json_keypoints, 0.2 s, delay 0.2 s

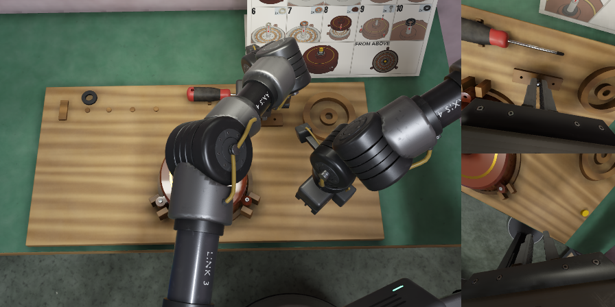R 360 -65 178, -1 0 -100, 47 -88 -1, 21. L 609 -33 55, 0 0 -100, -26 -97 0, 8. Base. Camera 143 167 1088, 35 -10 -93, -27 -96 0
{"right": {"points": [360.4, -65.4, 298.4, 350.0, -47.0, 178.5, 369.2, -83.2, 178.3]}, "left": {"points": [609.0, -33.0, 174.7, 605.3, -46.7, 54.7, 612.6, -19.6, 54.7]}, "base": [0.0, 0.0, 0.000]}

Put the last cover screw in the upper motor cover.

{"right": {"points": [360.2, -65.4, 298.5, 349.8, -47.0, 178.6, 369.0, -83.2, 178.4]}, "left": {"points": [606.5, -9.1, 212.6, 603.9, -18.9, 92.7, 609.0, 0.4, 92.6]}, "base": [0.2, 0.0, -0.001]}
